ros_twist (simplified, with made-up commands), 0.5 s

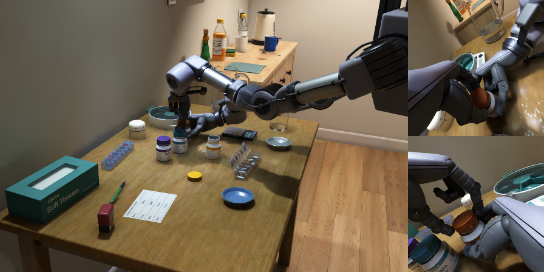R 711 122 33, 10 90 -42, 99 -11 0, 41, tips 16 16 124, 23 71 125, 5 74 125, -12 43 55, -28 40 50. L 710 120 82, 0 0 -100, -60 80 0, 44, tips 15 -17 125, 23 -75 126, 5 -76 126, -11 -40 66, -27 -38 59. Base. Camera -178 1282 640, 52 -76 -39, -82 -58 3

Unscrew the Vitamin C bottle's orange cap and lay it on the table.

right_twist: {linear: {x: 0.000, y: 0.000, z: 0.000}, angular: {x: 0.00, y: 0.00, z: 0.00}}
right_gripper: {position: 0.027}
right_thumb: {thumb_x: 0.000, thumb_y: 0.000, thumb_z: 0.000}
right_index: {index_x: 0.000, index_y: 0.000, index_z: 0.000}
right_middle: {middle_x: 0.000, middle_y: 0.000, middle_z: 0.000}
right_ring: {ring_x: 0.000, ring_y: 0.000, ring_z: 0.000}
right_little: {little_x: 0.000, little_y: 0.000, little_z: 0.000}
left_twist: {linear: {x: 0.001, y: 0.001, z: 0.001}, angular: {x: 0.00, y: 0.00, z: 1.22}}
left_gripper: {position: 0.023}
left_thumb: {thumb_x: 0.003, thumb_y: -0.042, thumb_z: -0.009}
left_index: {index_x: -0.001, index_y: 0.025, index_z: -0.005}
left_middle: {middle_x: 0.000, middle_y: 0.024, middle_z: -0.007}
left_ring: {ring_x: 0.000, ring_y: 0.000, ring_z: -0.003}
left_little: {little_x: 0.001, little_y: 0.000, little_z: -0.002}
cmd_vel: {linear: {x: 0.000, y: 0.000}, angular: {z: 0.000}}
